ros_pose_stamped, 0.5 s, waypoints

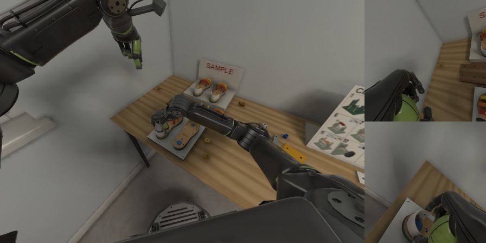R 476 14 57, 1 1 -100, 70 72 1, 29, tips 17 16 124, 17 75 125, 6 45 62, -10 43 56, -22 41 50. L 570 47 331, 0 0 -100, -100 0 0, 16, tips 17 -25 106, 17 -69 107, 6 -44 74, -10 -40 66, -21 -39 59. Base. Head -11 49. Camera 97 -16 535, 65 -13 -75, -20 -98 0
right_pose: {position: {x: 0.4765, y: 0.0145, z: 0.0574}, orientation: {x: 0.377, y: 0.926, z: 0.006, w: 0.004}}
right_gripper: {position: 0.0293}
right_thumb: {thumb_x: 0.0167, thumb_y: 0.0155, thumb_z: 0.1243}
right_index: {index_x: 0.0166, index_y: 0.0750, index_z: 0.1249}
right_middle: {middle_x: 0.0062, middle_y: 0.0447, middle_z: 0.0623}
right_ring: {ring_x: -0.0099, ring_y: 0.0434, ring_z: 0.0558}
right_little: {little_x: -0.0224, little_y: 0.0414, little_z: 0.0505}
left_pose: {position: {x: 0.5704, y: 0.0467, z: 0.3313}, orientation: {x: -0.706, y: 0.708, z: 0.002, w: 0.001}}
left_gripper: {position: 0.0159}
left_thumb: {thumb_x: 0.0172, thumb_y: -0.0254, thumb_z: 0.1060}
left_index: {index_x: 0.0170, index_y: -0.0690, index_z: 0.1072}
left_middle: {middle_x: 0.0062, middle_y: -0.0435, middle_z: 0.0744}
left_ring: {ring_x: -0.0098, ring_y: -0.0404, ring_z: 0.0661}
left_little: {little_x: -0.0214, little_y: -0.0388, little_z: 0.0595}
base: {forward: 0.0000, left: 0.0000, turn_left: 0.000}
head: {pan: -0.198, tilt: 0.851}

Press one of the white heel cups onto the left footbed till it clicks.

right_pose: {position: {x: 0.4756, y: 0.0143, z: 0.0629}, orientation: {x: 0.375, y: 0.927, z: 0.004, w: 0.003}}
right_gripper: {position: 0.0143}
right_thumb: {thumb_x: 0.0195, thumb_y: 0.0590, thumb_z: 0.1095}
right_index: {index_x: 0.0206, index_y: 0.0340, index_z: 0.1086}
right_middle: {middle_x: 0.0061, middle_y: 0.0447, middle_z: 0.0622}
right_ring: {ring_x: -0.0104, ring_y: 0.0427, ring_z: 0.0560}
right_little: {little_x: -0.0222, little_y: 0.0414, little_z: 0.0504}
left_pose: {position: {x: 0.5711, y: 0.0470, z: 0.3313}, orientation: {x: -0.706, y: 0.708, z: 0.002, w: 0.001}}
left_gripper: {position: 0.0160}
left_thumb: {thumb_x: 0.0165, thumb_y: -0.0251, thumb_z: 0.1060}
left_index: {index_x: 0.0166, index_y: -0.0689, index_z: 0.1071}
left_middle: {middle_x: 0.0065, middle_y: -0.0435, middle_z: 0.0748}
left_ring: {ring_x: -0.0098, ring_y: -0.0404, ring_z: 0.0662}
left_little: {little_x: -0.0212, little_y: -0.0388, little_z: 0.0595}
